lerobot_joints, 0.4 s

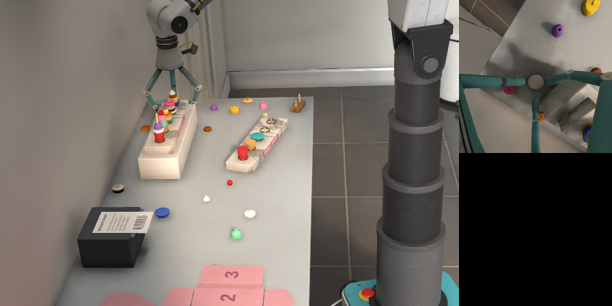R joints 49 61 -79 78 75 -61 -66, 510 -519 11, 0 0 -100, 9 100 0, 45, tips 0 -29 167, 25 15 167, -25 14 167. Torso joints 491. Base. Camera 589 1445 964, -10 -87 -49, -99 15 -8
{"j1.pos": 48.9, "j2.pos": 61.0, "j3.pos": -79.4, "j4.pos": 78.2, "j5.pos": 74.8, "j6.pos": -61.0, "j7.pos": -65.7, "grip.pos": 26, "thumb_x.pos": 0.0, "thumb_y.pos": -28.9, "thumb_z.pos": 167.1, "index_x.pos": 25.0, "index_y.pos": 14.5, "index_z.pos": 167.4, "middle_x.pos": -24.5, "middle_y.pos": 14.2, "middle_z.pos": 167.1, "t1.pos": 491.4, "forward.pos": 0.0, "left.pos": 0.0, "turn_left.pos": 0.0}

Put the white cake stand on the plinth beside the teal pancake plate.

{"j1.pos": 47.5, "j2.pos": 58.8, "j3.pos": -79.6, "j4.pos": 74.7, "j5.pos": 74.6, "j6.pos": -59.1, "j7.pos": -66.8, "grip.pos": 25, "thumb_x.pos": 0.0, "thumb_y.pos": -27.9, "thumb_z.pos": 167.1, "index_x.pos": 24.1, "index_y.pos": 14.1, "index_z.pos": 167.4, "middle_x.pos": -23.6, "middle_y.pos": 13.8, "middle_z.pos": 167.1, "t1.pos": 491.4, "forward.pos": 0.0, "left.pos": 0.0, "turn_left.pos": 0.0}
